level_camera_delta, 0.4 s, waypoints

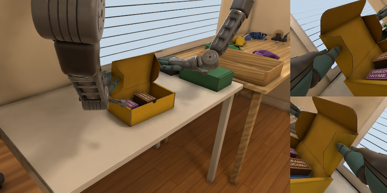R 105 432 1030, -54 83 13, -82 -56 14, 30, tips 58 104 74, 24 143 97, 4 153 102, -17 144 98. L -131 435 820, -5 83 56, 5 56 -82, 29, tips 56 -104 74, 25 -143 97, 4 -153 102, -18 -145 97. Base. Camera 1271, 2 46 89, 100 -4 0

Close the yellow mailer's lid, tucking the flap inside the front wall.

R490511501509468503501t502499501i504500500m500500500r499499500 L499511506504533508501t502501500i501500500m500500500r500500500
